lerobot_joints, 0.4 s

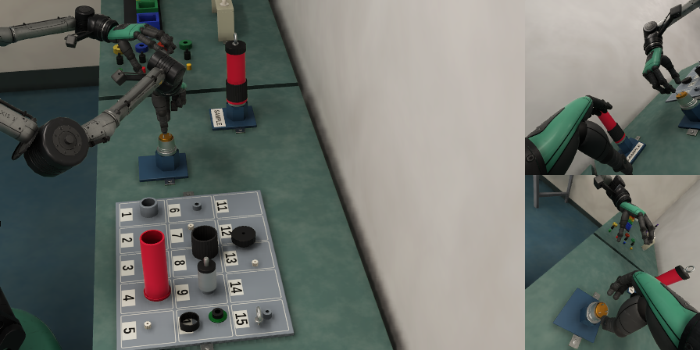R joints 43 20 -41 74 62 -68 -40, 544 -56 122, 0 0 -100, 40 92 0, 38, tips 15 20 125, 24 73 126, 6 73 125, -10 40 66, -21 39 59. L joints 35 18 -7 52 104 -62 -92, 620 166 154, 39 -60 -70, -39 59 -71, 96, tips 15 12 123, 21 -106 124, 4 -106 125, -12 -107 122, -28 -104 102. Torso joints 341. Base. Camera -124 -1665 1184, 41 71 -58, 86 -50 0
{"right_j1.pos": 43.3, "right_j2.pos": 20.4, "right_j3.pos": -40.6, "right_j4.pos": 74.3, "right_j5.pos": 62.2, "right_j6.pos": -67.8, "right_j7.pos": -39.8, "right_grip.pos": 39, "right_thumb_x.pos": 15.1, "right_thumb_y.pos": 20.4, "right_thumb_z.pos": 124.6, "right_index_x.pos": 23.8, "right_index_y.pos": 73.1, "right_index_z.pos": 125.5, "right_middle_x.pos": 6.3, "right_middle_y.pos": 73.1, "right_middle_z.pos": 125.5, "right_ring_x.pos": -10.0, "right_ring_y.pos": 40.1, "right_ring_z.pos": 65.8, "right_little_x.pos": -21.2, "right_little_y.pos": 39.2, "right_little_z.pos": 59.2, "left_j1.pos": 34.6, "left_j2.pos": 18.3, "left_j3.pos": -7.2, "left_j4.pos": 52.2, "left_j5.pos": 103.7, "left_j6.pos": -62.0, "left_j7.pos": -92.1, "left_grip.pos": 100, "left_thumb_x.pos": 15.1, "left_thumb_y.pos": 12.0, "left_thumb_z.pos": 123.1, "left_index_x.pos": 21.1, "left_index_y.pos": -105.7, "left_index_z.pos": 124.2, "left_middle_x.pos": 4.0, "left_middle_y.pos": -106.2, "left_middle_z.pos": 125.3, "left_ring_x.pos": -12.5, "left_ring_y.pos": -106.9, "left_ring_z.pos": 121.5, "left_little_x.pos": -28.1, "left_little_y.pos": -104.4, "left_little_z.pos": 102.2, "t1.pos": 341.3, "forward.pos": 0.0, "left.pos": 0.0, "turn_left.pos": 0.0}

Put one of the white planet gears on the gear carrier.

{"right_j1.pos": 43.3, "right_j2.pos": 20.4, "right_j3.pos": -40.6, "right_j4.pos": 74.3, "right_j5.pos": 62.2, "right_j6.pos": -67.8, "right_j7.pos": -39.8, "right_grip.pos": 66, "right_thumb_x.pos": 15.0, "right_thumb_y.pos": -8.8, "right_thumb_z.pos": 123.9, "right_index_x.pos": 18.6, "right_index_y.pos": 103.0, "right_index_z.pos": 125.4, "right_middle_x.pos": 5.0, "right_middle_y.pos": 44.2, "right_middle_z.pos": 86.1, "right_ring_x.pos": -10.0, "right_ring_y.pos": 40.0, "right_ring_z.pos": 65.4, "right_little_x.pos": -21.7, "right_little_y.pos": 39.3, "right_little_z.pos": 58.5, "left_j1.pos": 34.7, "left_j2.pos": 18.3, "left_j3.pos": -7.2, "left_j4.pos": 52.2, "left_j5.pos": 103.7, "left_j6.pos": -62.0, "left_j7.pos": -92.1, "left_grip.pos": 100, "left_thumb_x.pos": 15.1, "left_thumb_y.pos": 12.0, "left_thumb_z.pos": 123.1, "left_index_x.pos": 21.1, "left_index_y.pos": -105.7, "left_index_z.pos": 124.2, "left_middle_x.pos": 4.0, "left_middle_y.pos": -106.2, "left_middle_z.pos": 125.3, "left_ring_x.pos": -12.5, "left_ring_y.pos": -106.9, "left_ring_z.pos": 121.5, "left_little_x.pos": -28.1, "left_little_y.pos": -104.4, "left_little_z.pos": 102.2, "t1.pos": 341.3, "forward.pos": 0.0, "left.pos": 0.1, "turn_left.pos": 0.0}
